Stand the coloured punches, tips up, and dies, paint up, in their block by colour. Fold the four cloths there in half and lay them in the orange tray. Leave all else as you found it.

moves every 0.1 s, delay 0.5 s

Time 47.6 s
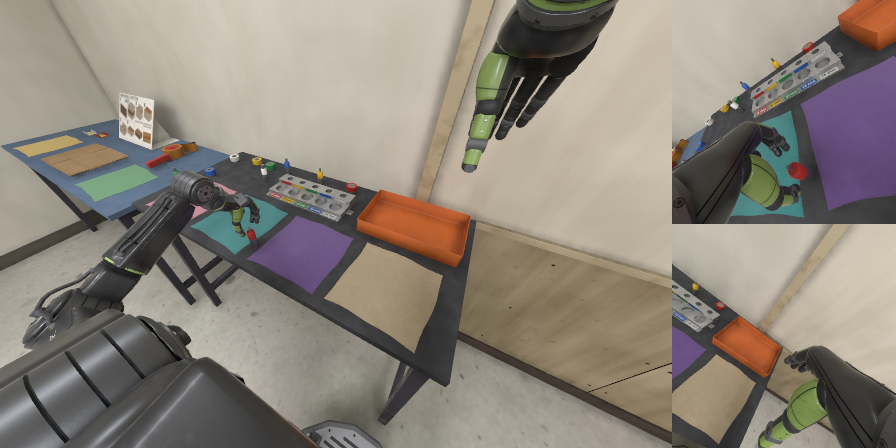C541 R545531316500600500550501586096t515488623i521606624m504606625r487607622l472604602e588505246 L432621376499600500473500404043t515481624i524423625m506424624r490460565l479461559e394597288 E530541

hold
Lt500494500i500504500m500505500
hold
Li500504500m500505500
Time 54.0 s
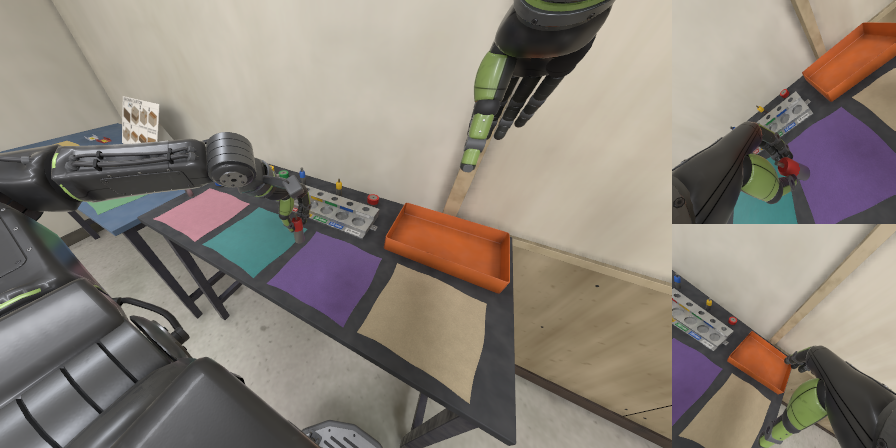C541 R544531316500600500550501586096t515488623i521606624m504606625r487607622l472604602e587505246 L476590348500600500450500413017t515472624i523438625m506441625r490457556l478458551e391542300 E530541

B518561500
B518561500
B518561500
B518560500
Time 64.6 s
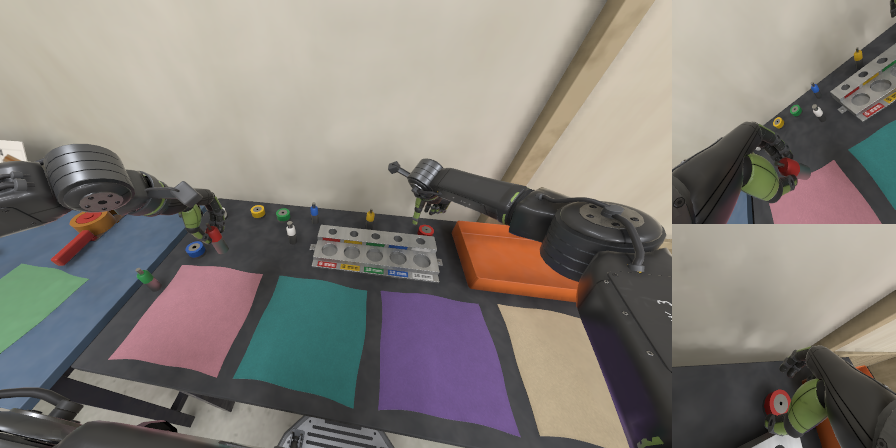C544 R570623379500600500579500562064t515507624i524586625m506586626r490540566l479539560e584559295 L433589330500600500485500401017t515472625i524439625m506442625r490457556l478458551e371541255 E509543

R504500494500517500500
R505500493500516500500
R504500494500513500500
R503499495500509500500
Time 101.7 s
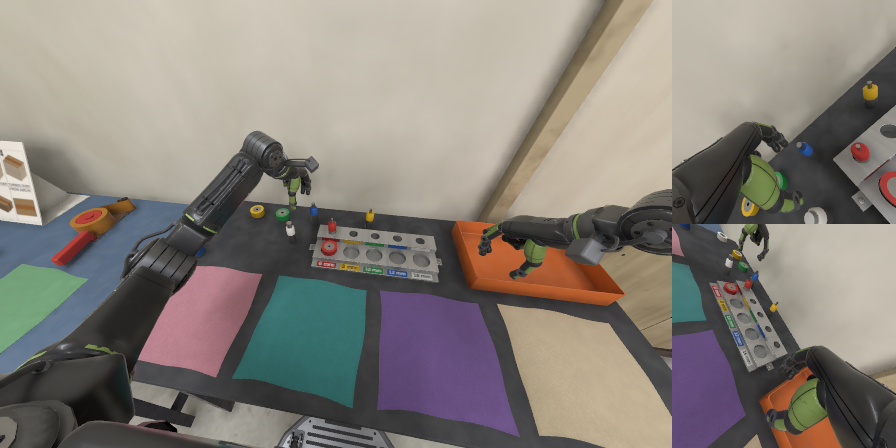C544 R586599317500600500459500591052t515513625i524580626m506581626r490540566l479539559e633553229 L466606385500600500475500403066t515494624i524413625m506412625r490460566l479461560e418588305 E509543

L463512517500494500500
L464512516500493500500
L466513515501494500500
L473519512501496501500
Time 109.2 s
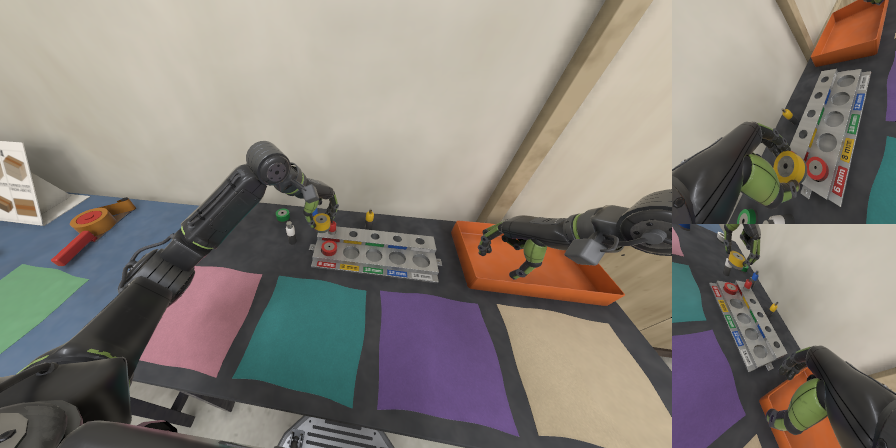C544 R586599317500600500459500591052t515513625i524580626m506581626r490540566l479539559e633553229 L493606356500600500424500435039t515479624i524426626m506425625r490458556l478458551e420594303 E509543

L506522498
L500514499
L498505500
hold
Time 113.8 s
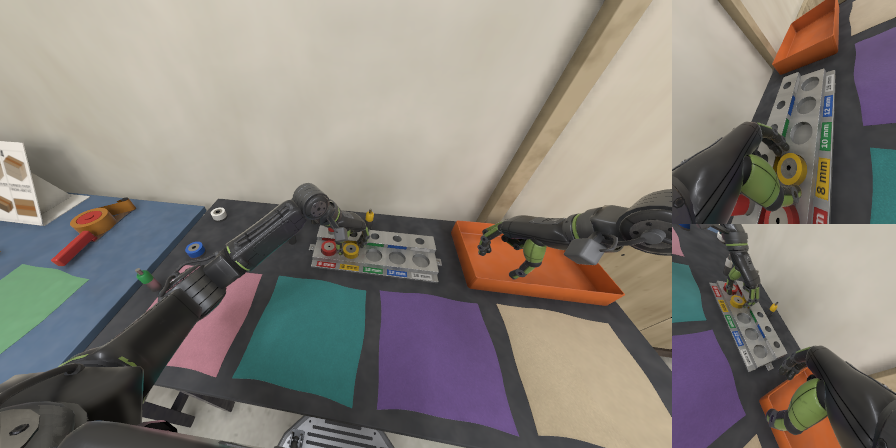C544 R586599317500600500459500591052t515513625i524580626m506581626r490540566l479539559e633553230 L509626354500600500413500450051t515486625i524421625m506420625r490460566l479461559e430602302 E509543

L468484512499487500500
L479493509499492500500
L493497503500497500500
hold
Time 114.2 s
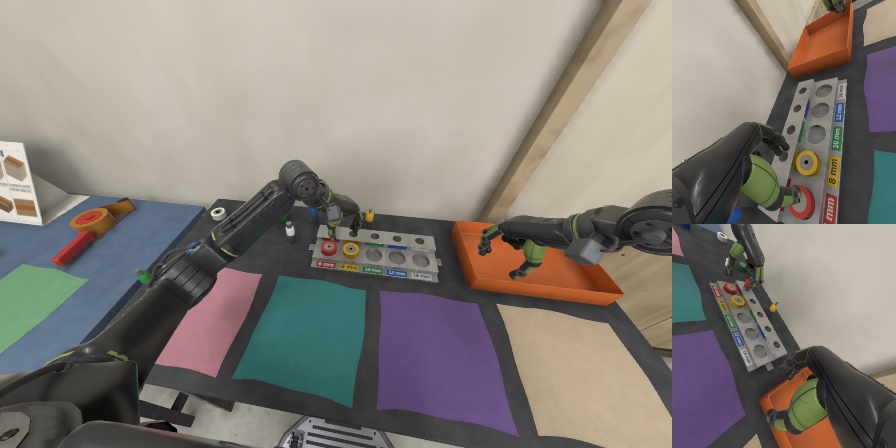C544 R586599317500600500459500591052t515513625i524580626m506581626r490540566l479539559e633553230 L501611355500600500419500441051t515486625i524421625m506420625r490460566l479461559e425596304 E509543

L500499499
hold
hold
hold
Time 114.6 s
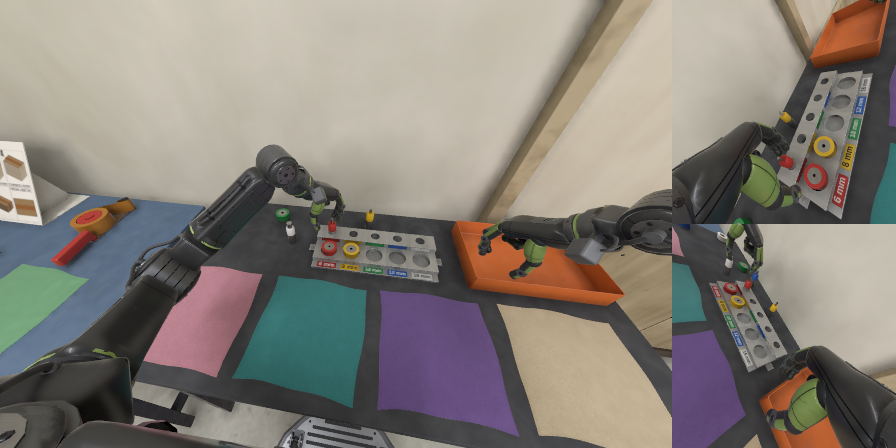C544 R586599317500600500459500591052t515513625i524580626m506581626r490540566l479539559e633553230 L492607359500600500427500431051t515486625i524421625m506420625r490460566l479461559e421594304 E509543

L499500499
L499500499
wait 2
L491499504500497500500t500508500i500492500m500492500
L482499510500493500500
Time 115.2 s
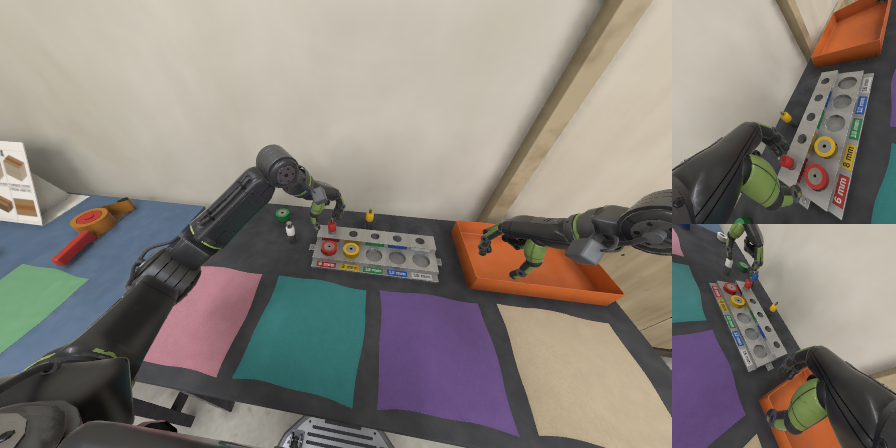C544 R586599317500600500459500591052t515513625i524580626m506581626r490540566l479539559e633553230 L492607359500600500427500431051t515486625i524421625m506420625r490460566l479461559e421594304 E509543

L473499516500490500500
L468499520500487500500
L466499522500486500500
L466499522500486500500
L465499522500486500500
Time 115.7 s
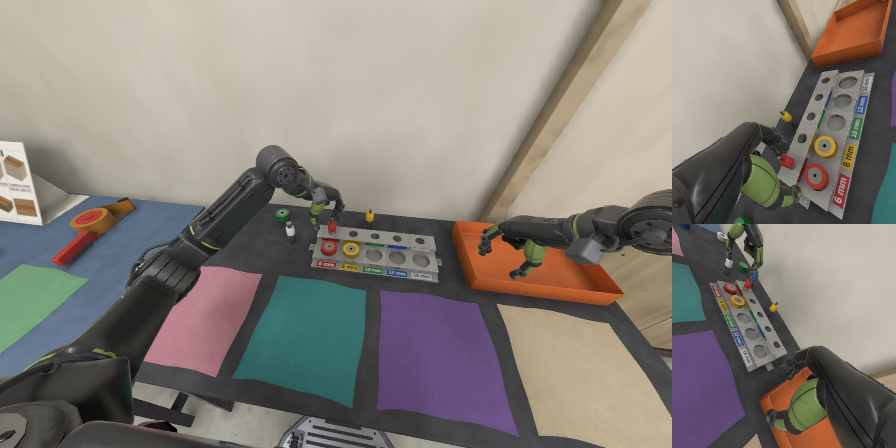C544 R586599317500600500459500591052t515513625i524580626m506581626r490540566l479539559e633553230 L490607360500600500429500429058t515490625i524417625m506417625r490460566l479461559e419593303 E509543

L465499522500486500500
L466499522501486500500
L468500522501486500500
L472505524500486501500
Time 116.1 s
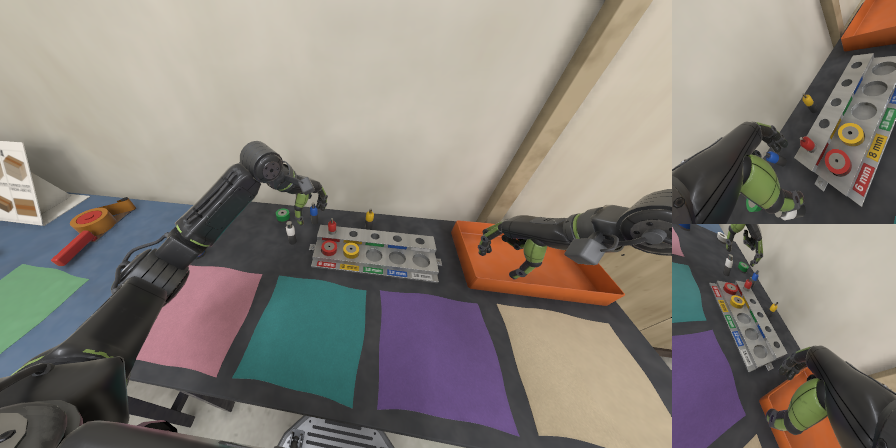C544 R586599317500600500459500591052t515513625i524580626m506581626r490540566l479539559e633553230 L477607369500600500444500417067t515494625i524413625m506413625r490460566l479461559e414592302 E509543

L476510527500486501500
L482515529500487500500
L485519529500488500500
L490524522501490500500
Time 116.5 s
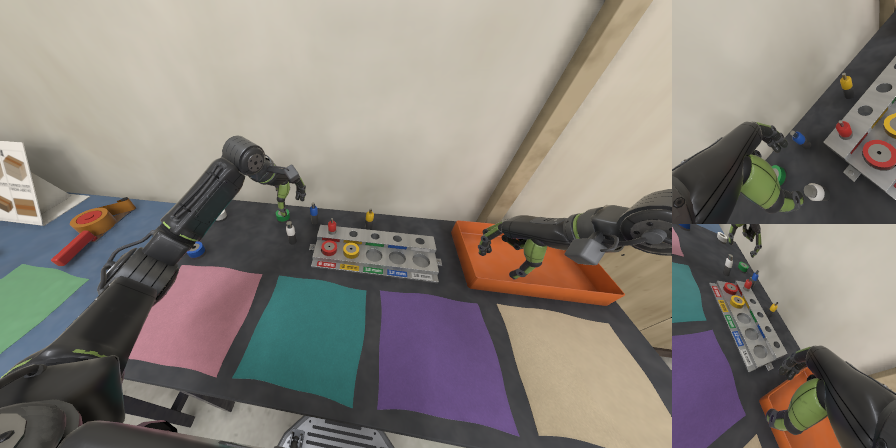C544 R586599317500600500459500591052t515513625i524580626m506581626r490540566l479539559e633553230 L462607379501600500463500407067t515494625i524413625m506413625r490460566l479461559e412590301 E509543

L494528514501493501500
L497526506
L499519501
L499510499
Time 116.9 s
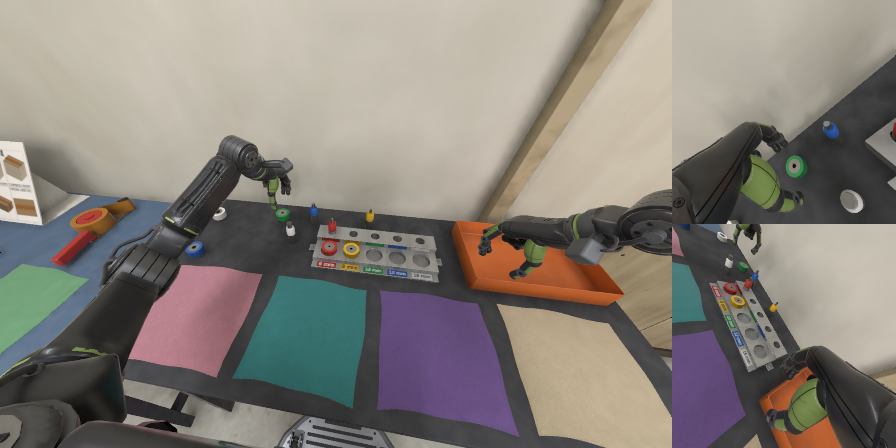C544 R586599317500600500459500591052t515513625i524580626m506581626r490540566l479539559e633553229 L452613392500600499484499401067t515494625i524413625m506413625r490460566l479461559e416589304 E509543

hold
hold
L500499499
hold
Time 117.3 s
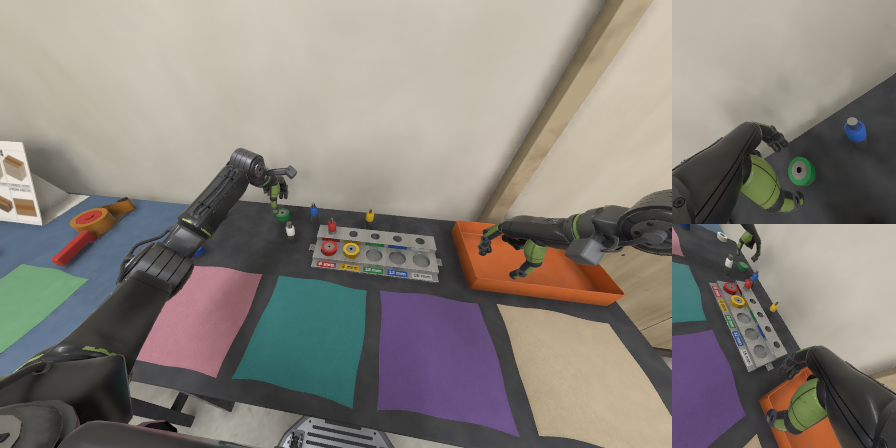C544 R586599317500600500459500591052t515513625i524580626m506581626r490540566l479539559e633553229 L450624396500600500490500400067t515494625i524413625m506413625r490460566l479461559e419592304 E509543

hold
hold
L500498499
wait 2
L500499499
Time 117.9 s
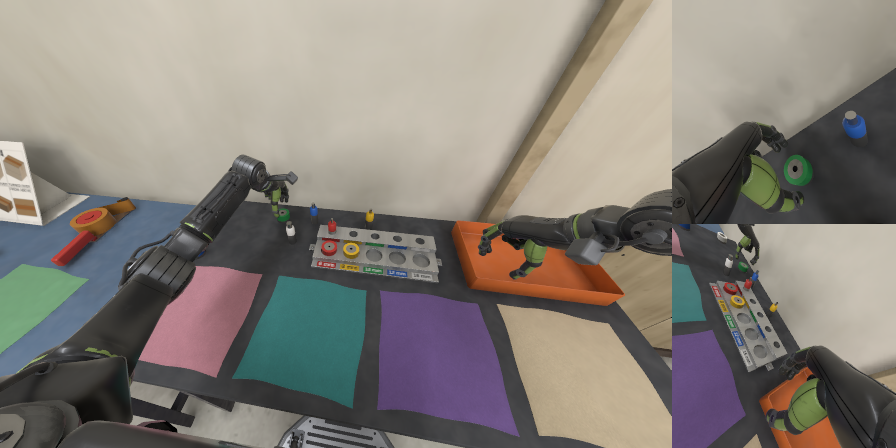C544 R586599317500600500459500591052t515513625i524580626m506581626r490540566l479539559e633553229 L450625396499600500490500400067t515494625i524413625m506413625r490460566l479461559e419592304 E509543

hold
L499502499
L499507499
L499510500
L499511500
L499511499
L499512498
L499509499
hold
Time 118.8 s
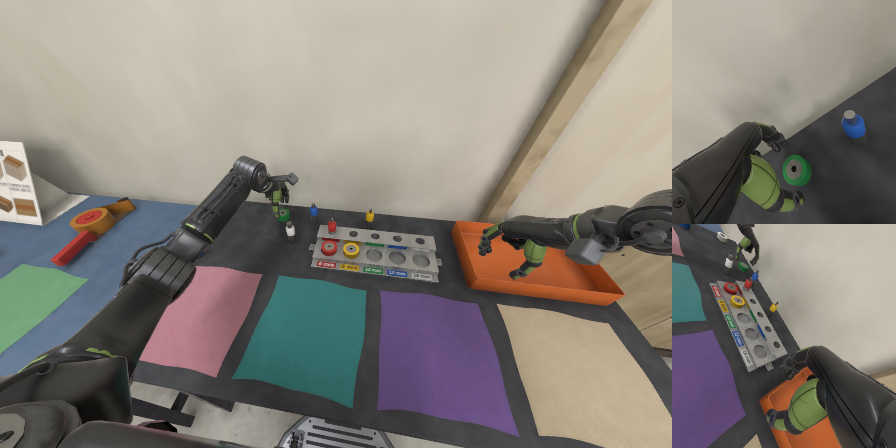C544 R586599317500600500459500591052t515513625i524580626m506581626r490540566l479539559e633553229 L450627397500600500490500400067t515494625i524413625m506413625r490460566l479461559e419593303 E509543

L500499499
hold
hold
Lt500495500i500506500m500505500
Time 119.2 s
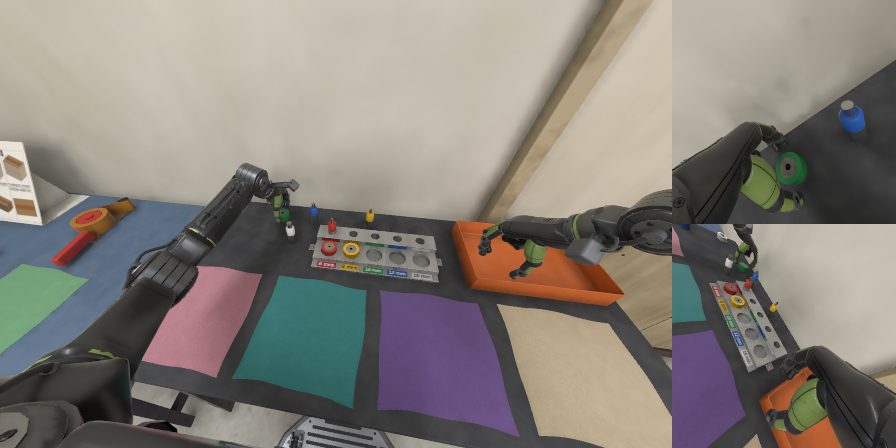C544 R586599317500600500459500591052t515513625i524580626m506581626r490540566l479539559e633553229 L450632397499600500490500400067t515494625i524413625m506413625r490460566l479461559e420595303 E509543

hold
Li500506500m500505500
Lt500496500i500506500m500505500
Lt500496500m500505500
Lt500496500i500505500m500505500
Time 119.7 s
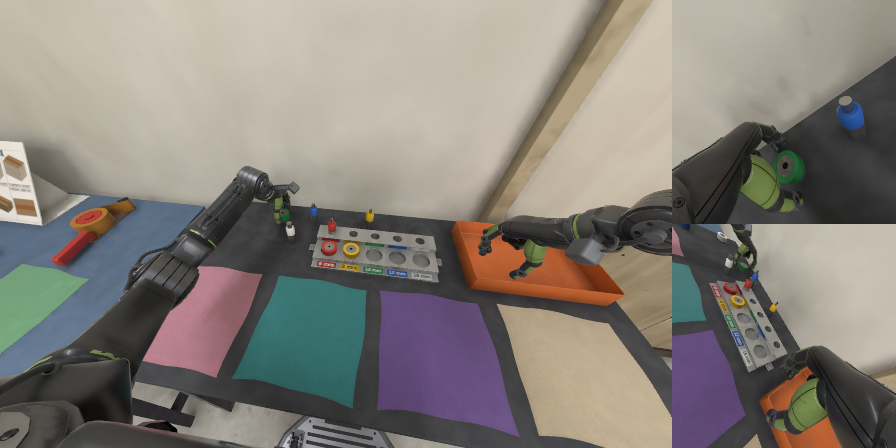C544 R586599317500600500459500591052t515513625i524580626m506581626r490540566l479539559e633553229 L450632397499600500490500400065t515494625i524414625m506413625r490460566l479461559e420595303 E509543

Lt500496500i500505500m500505500
Lt500496500i500501500m500505500
Lt500496500i500499500m500501500
Lt500496500
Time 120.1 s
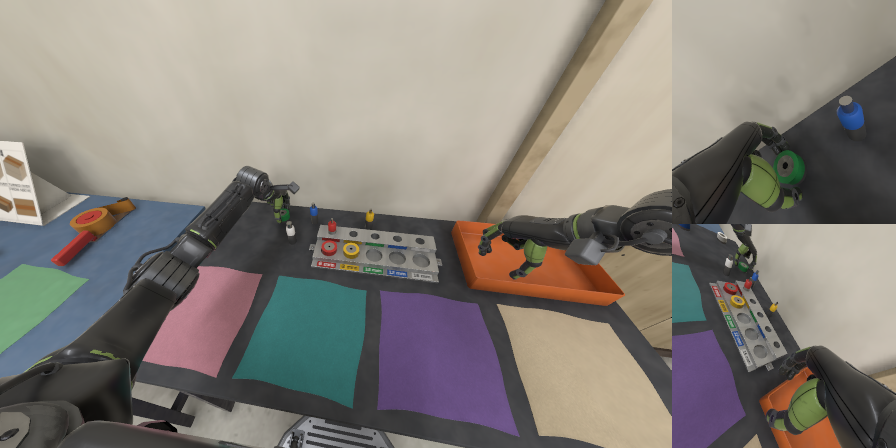C544 R586599317500600500459500591052t515513625i524580626m506581626r490540566l479539559e633553229 L450632397499600500490500400052t515488625i524422625m506420625r490460566l479461559e420595302 E509543

Lt500495500
Lt500495500
Li500502500m500503499
Lt501487497i499507499m500508498r500500498l500500498
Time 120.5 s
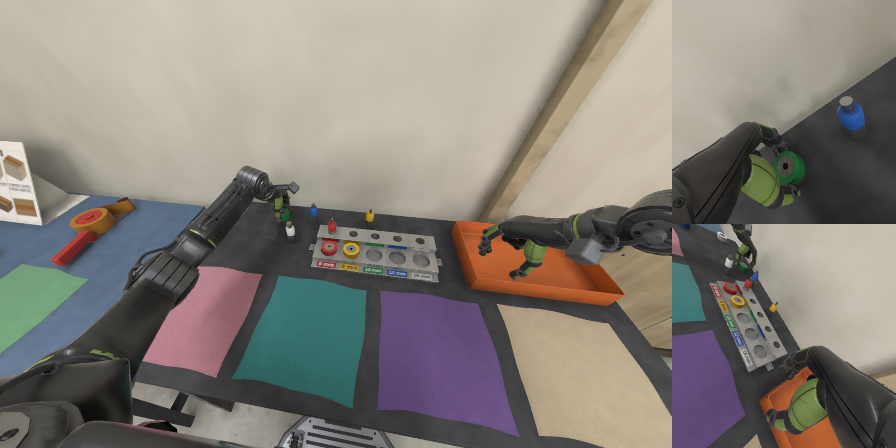C544 R586599317500600500459500591052t515513625i524580626m506581626r490540566l479539559e633553229 L450632397499600500490500400045t515483625i524423625m506424626r490460566l479461559e420595302 E509543

Lt502478494i499512498m500513496r500500497
Lt502475493i499512498m500514496l501500497
Lt502474493i499513498m500514496r500500497
Lr500500497l501499498
Ll500500498
Lr500500497l500500498
hold
L500493499r500499497l500499498
L500483499
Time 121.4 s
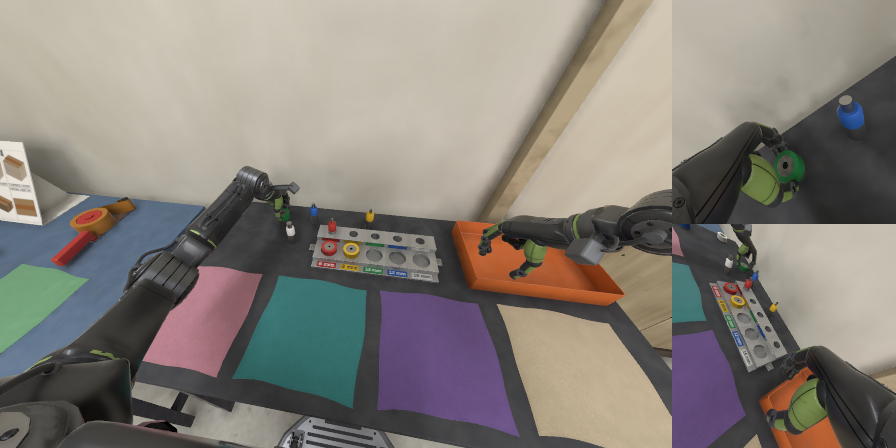C544 R586599317500600500459500591052t515513625i524580626m506581626r490540566l479539559e633553229 L450632397499600500490500400040t515479624i524424625m506424625r490460563l479461556e420595302 E509543

L499469500
L499457499r500499498l500499498
L501454495500501500500e496482507
L505456489500504499500e493484504
L510463481500507499500r499499499e492490501
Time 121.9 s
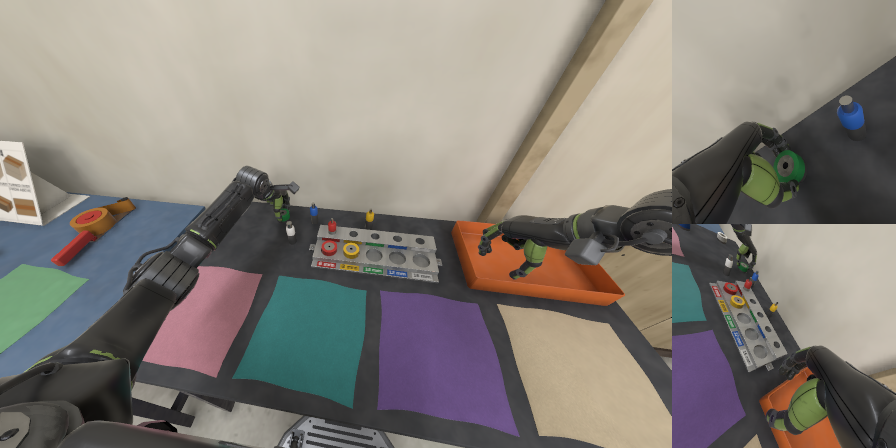C544 R586599317500600500459500591052t515513625i524580626m506581626r490540566l479539559e633553229 L450631396499600499490499400040t515479624i524425625m506425625r490460559l479460553e420594303 E509543

L515468473500509500500
L520476469500511500500
L526484469500514500500
L531491470500515500500
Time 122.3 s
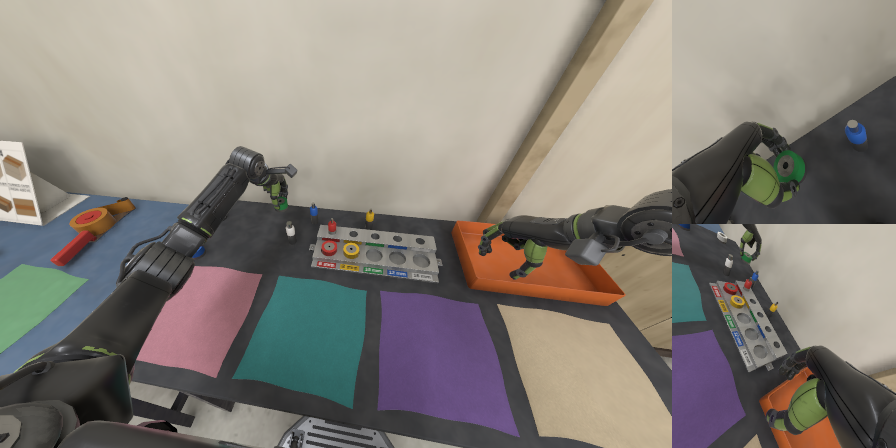C544 R586599317500600500459500591052t515513625i524580626m506581626r490540566l479539559e633553229 L451615395500600500489500401040t515479624i524425625m506425625r490459557l478459551e417588305 E509543

L535495471500515500500
L536498472499515499500
L536498472499516499500
L535497472500516500500
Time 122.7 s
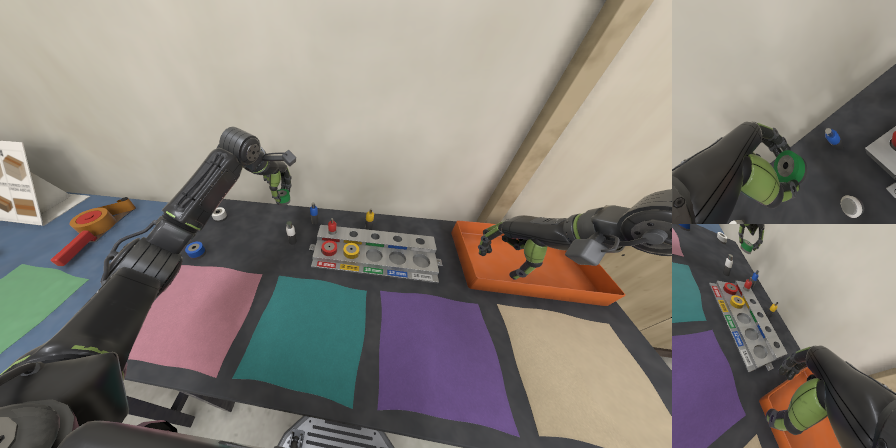C544 R586599317500600500459500591052t515513625i524580626m506581626r490540566l479539559e634553229 L459604384500600500474500403040t515479624i524425625m506425625r490458556l478458551e414588303 E509543

L535497472500515500500
L535498472500515499500
L536498472500516499500
L536500475500515500500
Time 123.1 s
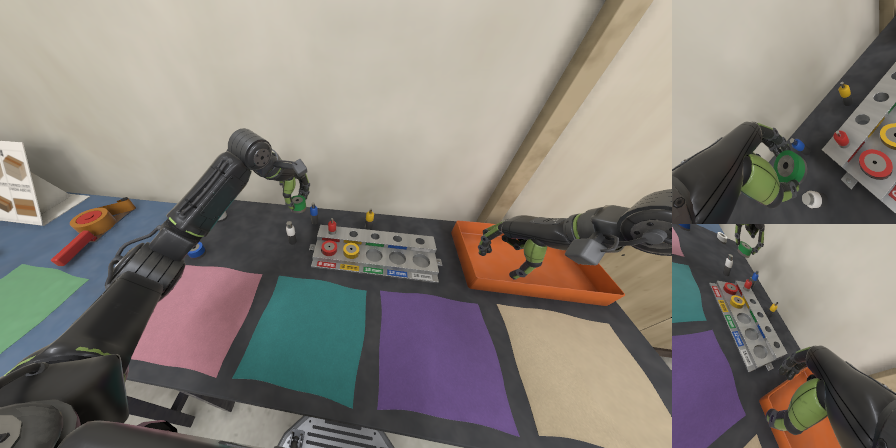C544 R586599317500600500459500591052t515513625i524580626m506581626r490540566l479539559e633553229 L474603373500600500453500412040t515479624i524425625m507425625r490458556l478458551e416590303 E509543

L537504480500513500500
L538510486500512500500
L539515491500511499500
L539516493500511499500
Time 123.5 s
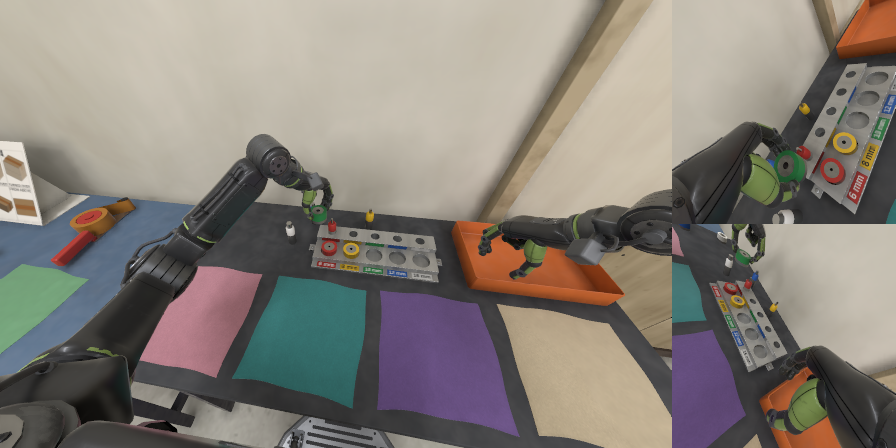C544 R586599317500600500459500591052t515513625i524580626m506581626r490540566l479539559e633553229 L489603361500600500434500425040t515479624i524425625m507425625r490458556l478458551e422593305 E509543

L539517493500510499500
L536519494500509500500
L529523495500508500500
L519524497501505499500
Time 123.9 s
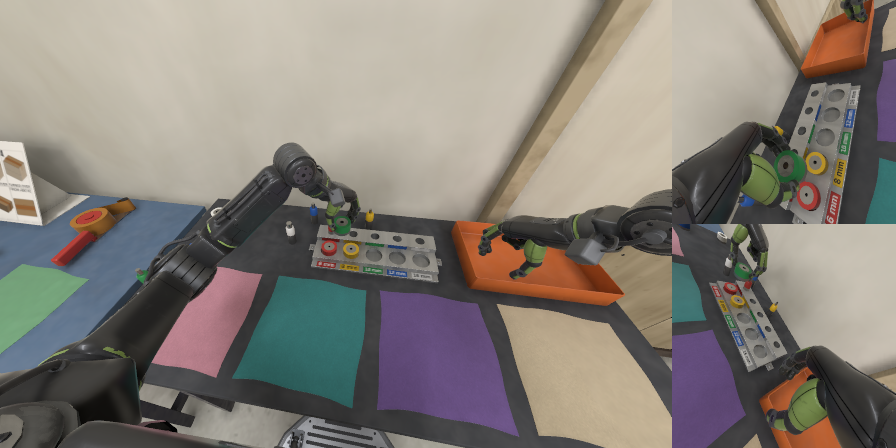C544 R586599317500600500459500591052t515513625i524580626m506581626r490540566l479539559e633553229 L506607354499600500421500439040t515479624i524425625m507425625r490458556l478458551e432595306 E509543

L508522498501502499500
L500514499
hold
hold
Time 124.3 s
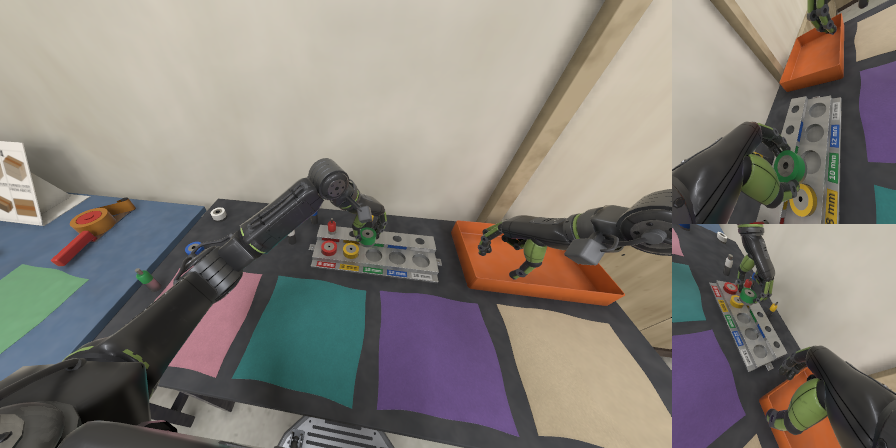C544 R586599317500600500459500591052t515513625i524580626m506581626r490540566l479539559e633553229 L523616352499600499412499452040t515479624i524425625m507425625r490458556l478458551e443597306 E509543

hold
L499498499
L498499499
L497501500
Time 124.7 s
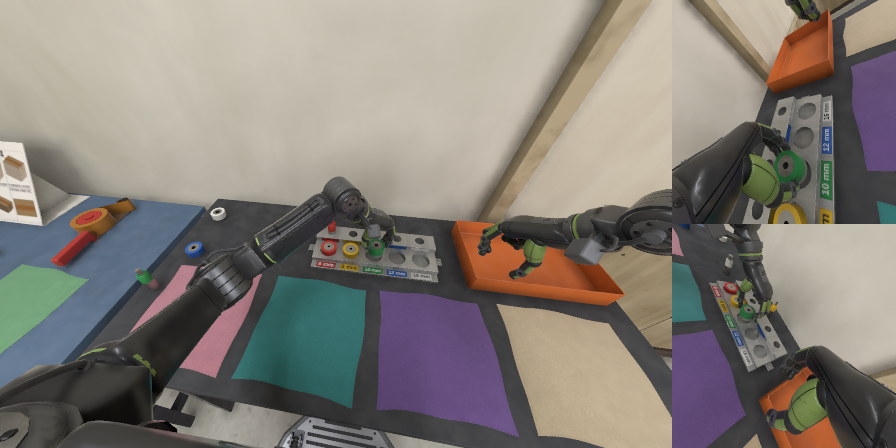C544 R586599317500600500459500591052t515513625i524580626m506581626r490540566l479539559e633553229 L526625351500600500411500455040t515479624i524425625m507425625r490458556l478458551e444600305 E509543

L497503500
L498505500
L499506499
L499505499
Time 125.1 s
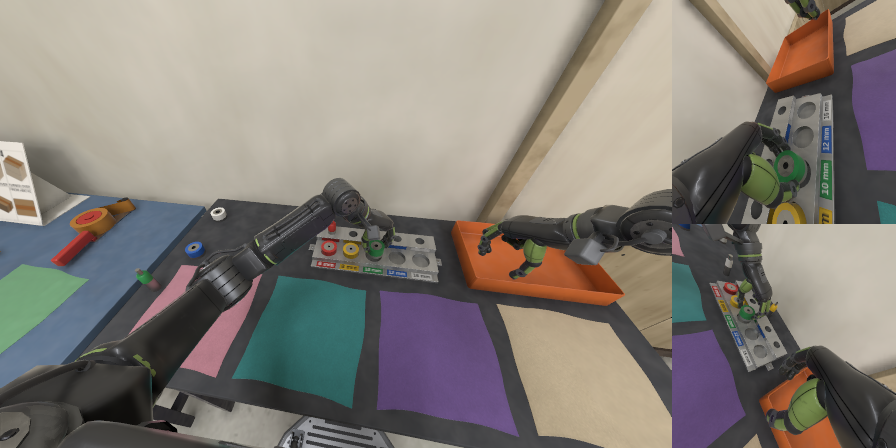C544 R586599317500600500459500591052t515513625i524580626m506581626r490540566l479539559e633553229 L526625351500600500411500454040t515479624i524425625m507425625r490458556l478458551e443600304 E509543

L499505499
L499505499
L499504499
Lt503474493m499513497r500499499
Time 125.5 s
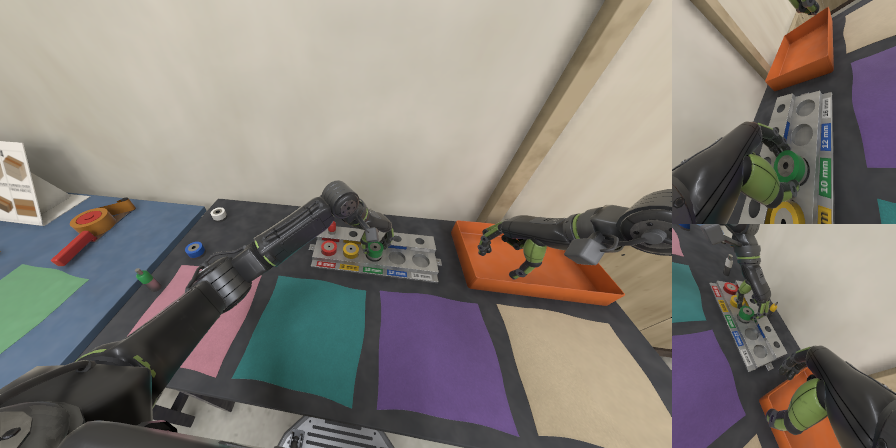C544 R586599317500600500459500591052t515513625i524580626m506581626r490540566l479539559e633553229 L526627352500600500411500454040t515479624i524425625m507425625r490458556l478458551e443601304 E509543

hold
hold
hold
hold
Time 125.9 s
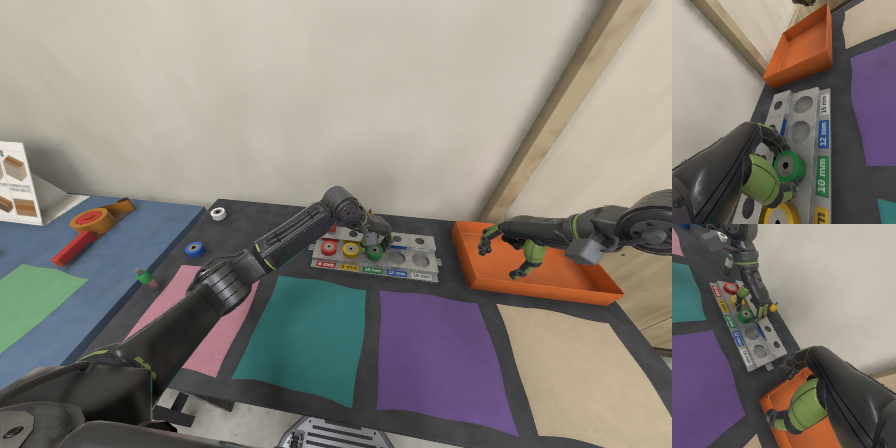C544 R586599317500600500459500591052t515513625i524580626m506581626r490540566l479539559e633553229 L526630352500600500411500454040t515479624i524425625m507425625r490458556l478458551e443603303 E509543

L498497499
hold
hold
hold
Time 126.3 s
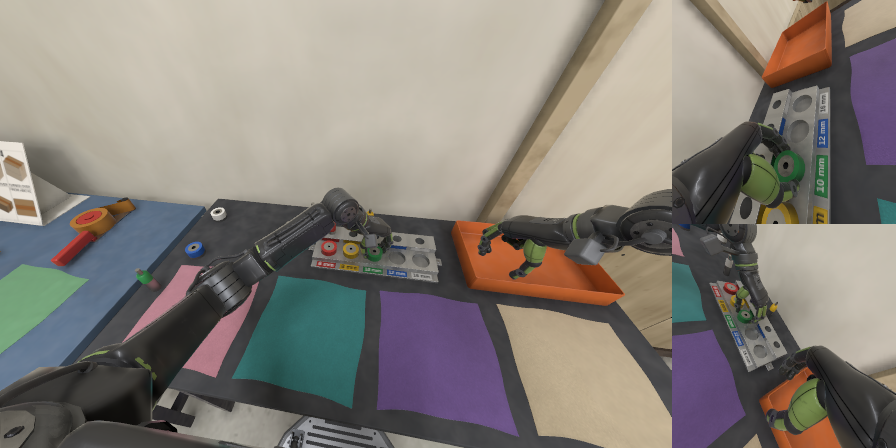C544 R586599317500600500459500591052t515513625i524580626m506581626r490540566l479539559e633553229 L526631352500600500411500454040t516479624i524425625m506425626r490457556l478458551e443603303 E509543

L499499499t501487497i499506499m500506498
Lt499500500i500501500m500501500
Lt500502500i500498500m500498500
Lt500504500i500496500m500496500
Lt500505500i500494500m500494500r500501502l500501501
Lt500505500i500496500m500496500r501503503l501503503
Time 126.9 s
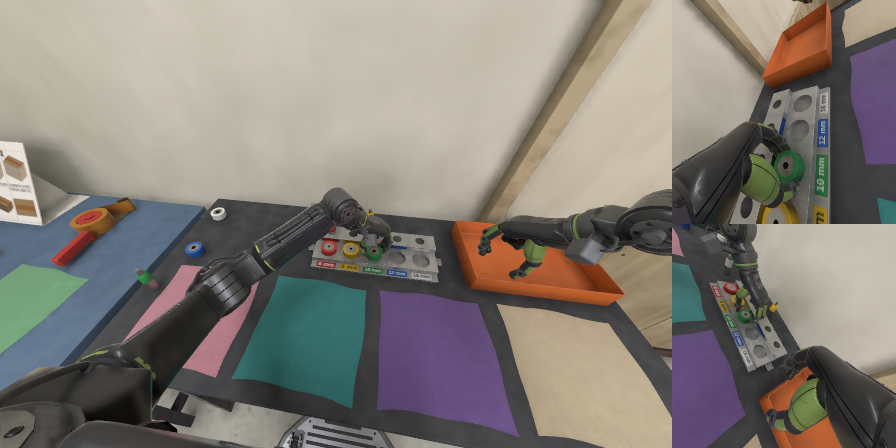C544 R586599317500600500459500591052t515513625i524580626m506581626r490540566l479539559e633553229 L525631352500600500411500454040t516479624i524425625m506425626r490457556l478458551e443603303 E509543

Lt499503500i500499500r500502506l501502505
Lt499500500i500501500m501499500r500501504
Lr500500503
Lr500500502l500499503
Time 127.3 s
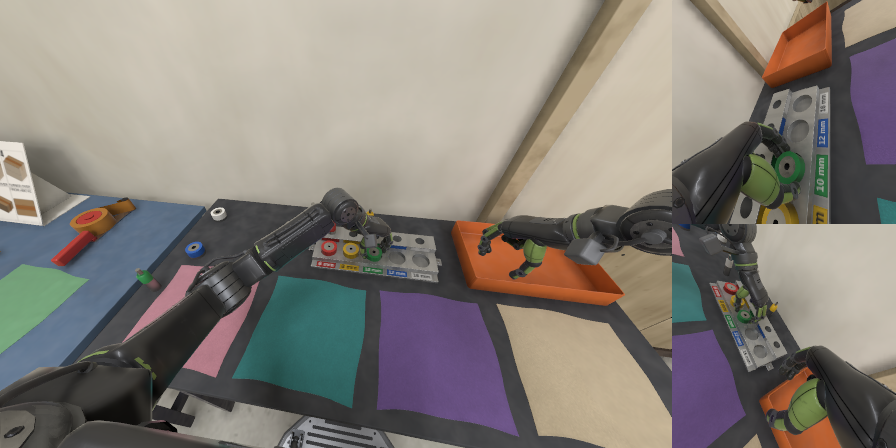C544 R586599317500600500459500591052t515513625i524580626m506581626r490540566l479539559e633553230 L526631352500600500411500454046t516483625i524422625m506422626r490457556l478458551e443603303 E509543

Lr500500502
Lr500500502l500500503
Lr500500502
L499493500t500508500i500493500m500490499r500500502
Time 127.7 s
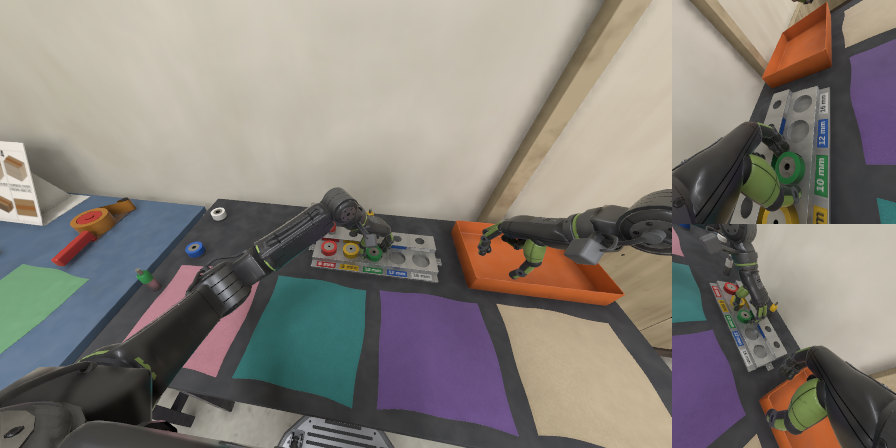C544 R586599317500600500459500591052t515513625i524580626m506581626r490540566l479539559e633553230 L526631352500600500411500454052t515486625i524420625m506420625r490460561l479461556e443603303 E509543

L499483500m500489499r500500502
L496472498m500492500
L490465497500498500500m499499500
L479467494500494500500
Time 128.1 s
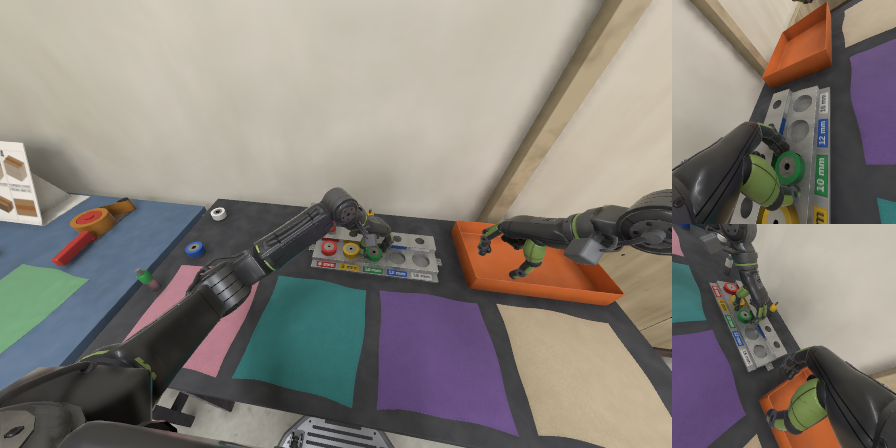C544 R586599317500600500459500591052t515513625i524580626m506581626r490540566l479539559e633553230 L526631352500600500411500454051t515486625i524420625m507420625r490460564l478461559e443603303 E509543

L468474491500491500500m500502500e474494501
L459481489499489500500
L456482488499488500500
L456484488500487500500
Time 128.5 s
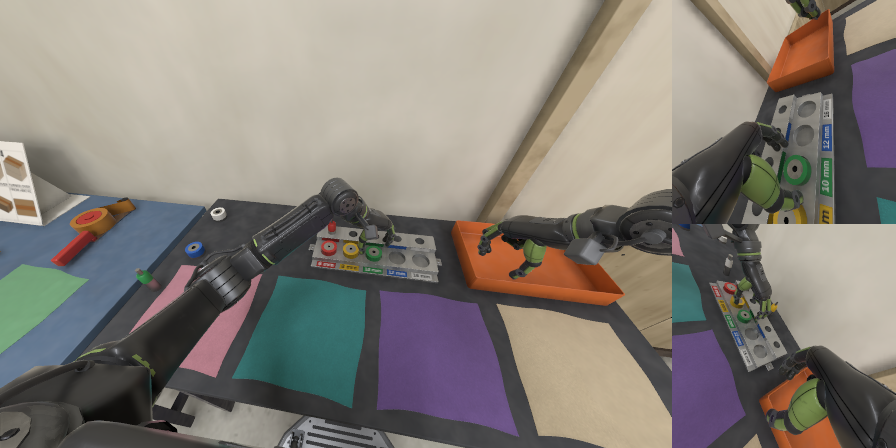C544 R586599317500600500459500591052t515513625i524580626m506581626r490540566l479539559e633553230 L524621351500600500412500453067t515494625i524413625m507410625r490460566l478461559e442599305 E509543

L456485490500487500500
L454489494499487501500
L453494499499487501500
L452498502499487500500
